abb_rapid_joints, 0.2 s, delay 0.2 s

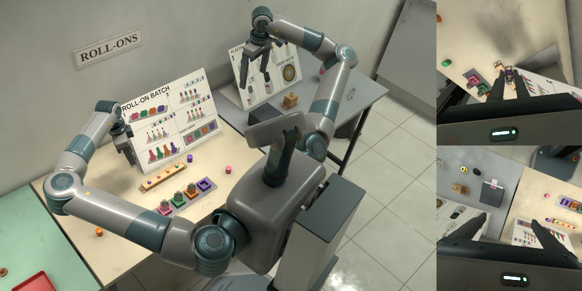R joints 132 75 -105 110 -71 111 -143, 453 -484 1118, 0 -1 -100, 0 100 -1, 128. L joints 95 23 -92 90 -76 82 124, 617 34 939, -10 -19 -98, 85 -53 1, 25. Torso joints 645. Base. Camera -240 694 2137, 40 -56 -72, -78 -63 6
T_ROB_R: MoveAbsJ [132.4,74.8,-105.0,109.8,-70.9,110.5,-143.1], vmax, fine, tool0;
T_ROB_R: g_MoveTo 128.0;
T_ROB_L: MoveAbsJ [94.6,23.4,-91.9,89.9,-75.9,82.1,123.7], vmax, fine, tool0;
T_ROB_L: g_MoveTo 24.7;
Set_torso [645.0];
Set_base [0.0,0.0,0.0];

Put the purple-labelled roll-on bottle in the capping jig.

T_ROB_R: MoveAbsJ [132.3,74.8,-105.0,109.9,-71.0,110.5,-143.1], vmax, fine, tool0;
T_ROB_L: MoveAbsJ [94.2,18.5,-90.4,102.4,-74.3,84.5,114.4], vmax, fine, tool0;
T_ROB_L: g_MoveTo 0.0;
